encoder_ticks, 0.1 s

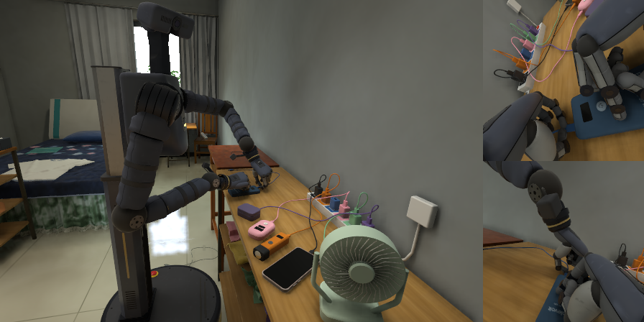R joints -19 10 -38 119 -12 -25 36, 366 64 24, 34 58 -74, 85 14 51, 0, tips 21 44 80, 18 47 124, 6 43 75, -10 40 66, -21 35 61. L joints 80 40 -116 112 37 -37 37, 465 87 6, 14 13 -98, -51 86 4, 0, tips 15 -39 107, 21 -51 109, 7 -45 63, -10 -43 56, -22 -42 51. Torso joints 680. Base. Camera 182 -942 442, 17 95 -28, 99 -17 3
1827,2157,1615,3401,1907,1766,2455,0,21,44,80,18,47,124,6,43,75,-10,40,66,-21,35,61,2958,2509,731,3325,2466,1626,2467,0,15,-39,107,21,-51,109,7,-45,63,-10,-43,56,-22,-42,51,680,0,0,2048

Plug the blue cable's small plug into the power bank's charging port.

1836,2153,1617,3371,1907,1762,2455,0,21,44,81,17,48,124,7,43,75,-10,40,67,-20,34,61,2961,2507,728,3317,2475,1633,2461,0,19,-48,102,21,-42,101,7,-45,64,-10,-43,56,-22,-42,51,679,0,0,2048
